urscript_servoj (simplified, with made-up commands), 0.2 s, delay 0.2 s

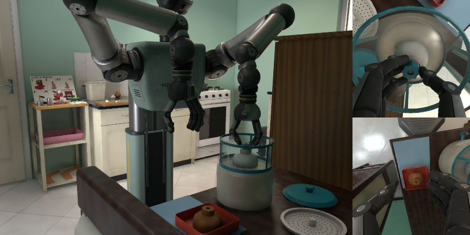R joints 131 36 -114 130 -70 26 92, 406 -148 1053, 0 0 -100, 0 100 0, 60, tips 0 -40 145, 23 40 146, 0 38 147, -23 40 146. L joints 127 22 -127 124 -54 17 -138, 425 108 968, 0 0 -100, -81 -58 0, 27, tips 0 21 145, 23 -13 145, 0 -23 147, -23 -13 145. Torso joints 726. Base. Camera 1180 -647 1252, -84 52 -18, 52 85 0
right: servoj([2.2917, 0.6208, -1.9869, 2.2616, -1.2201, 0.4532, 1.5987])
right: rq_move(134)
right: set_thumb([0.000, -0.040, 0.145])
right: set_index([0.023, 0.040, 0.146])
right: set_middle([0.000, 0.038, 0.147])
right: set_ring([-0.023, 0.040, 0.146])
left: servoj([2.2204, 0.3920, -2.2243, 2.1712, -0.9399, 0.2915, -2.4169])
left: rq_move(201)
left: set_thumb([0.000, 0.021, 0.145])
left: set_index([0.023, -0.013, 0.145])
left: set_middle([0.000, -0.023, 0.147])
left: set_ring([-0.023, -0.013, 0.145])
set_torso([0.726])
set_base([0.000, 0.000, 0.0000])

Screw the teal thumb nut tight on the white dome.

right: servoj([2.2911, 0.6194, -1.9871, 2.2597, -1.2201, 0.4534, 1.5982])
right: set_index([0.023, 0.041, 0.146])
right: set_ring([-0.023, 0.041, 0.146])
left: servoj([2.2376, 0.3805, -2.2486, 2.1688, -0.9205, 0.2965, -2.7738])
left: rq_move(232)
left: set_thumb([0.000, 0.011, 0.141])
left: set_index([0.023, -0.014, 0.145])
left: set_middle([0.000, -0.012, 0.144])
left: set_ring([-0.023, -0.014, 0.145])
